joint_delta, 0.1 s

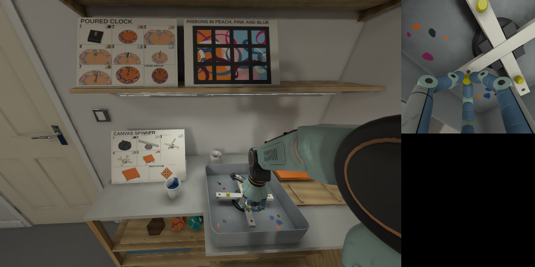R joints 20 0 121 4 47 64, 336 -125 86, 1 -2 -100, 7 -100 2, 11, tips 0 -16 145, 10 6 146, -12 6 146. Torso joints 154. Base. Camera 68 181 613, 84 -28 -47, -32 -95 0

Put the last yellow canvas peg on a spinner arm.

R499508505501486499490t500504499i488498494m512497494 B500500500
